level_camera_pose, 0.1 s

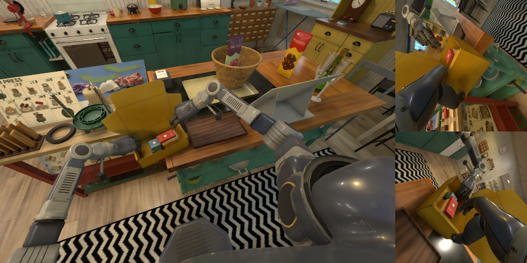R -84 518 471, -36 90 25, -81 -17 -56, 58, tips 15 10 125, 24 83 126, 6 83 126, -10 40 66, -22 39 59. L -312 614 369, 0 90 44, -92 18 -36, 4, tips 11 -37 121, 20 -56 124, 4 -55 126, -13 -55 122, -29 -56 110. Base. Head -17 51. Camera 637, 0 78 62, 100 0 0
R479630368464590525419483444058t500500500i500500500m500500500r500500500l500500500 L422653342500590544408518464004t500500500i500500500m500500500r500500500l500500500 B500500500 E500500

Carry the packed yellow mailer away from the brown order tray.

R479631367465590525419484444039t500511500i500488500m500488500 L422653342500590545409518464000t500479491i500513494m500507497r501504498l500502499
